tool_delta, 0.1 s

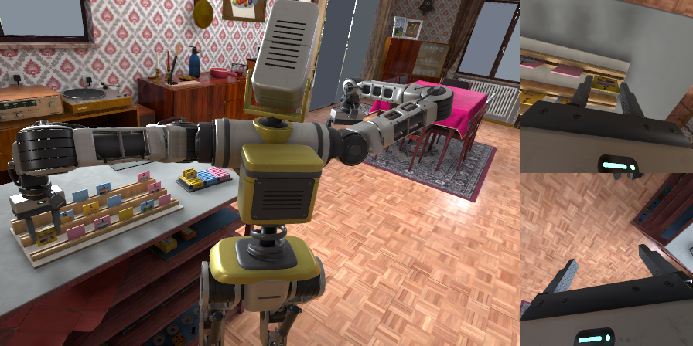R 352 414 1164, 0 100 0, -98 0 -19, 110. L -523 600 727, 0 100 0, -67 0 -74, 48. Base. Camera 684, 5 44 89, 99 -10 0

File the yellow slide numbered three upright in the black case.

R500500500 L496477465500500500495 B500500500
